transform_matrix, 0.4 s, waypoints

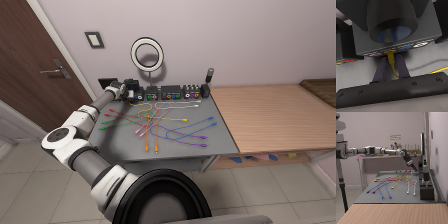R 915 220 849, 53 -1 -85, -3 -100 -1, 23. Base. Camera 249 -7 1412, 67 -6 -74, -9 -100 0
matrix: 0.847 -0.031 0.531 0.915 -0.030 -0.999 -0.012 0.220 0.531 -0.006 -0.847 0.849; gripper: 0.023
base: 0.000 0.000 0.000

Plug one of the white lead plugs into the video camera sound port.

matrix: 0.846 -0.039 0.532 0.893 -0.032 -0.999 -0.022 0.185 0.533 0.002 -0.846 0.874; gripper: 0.034
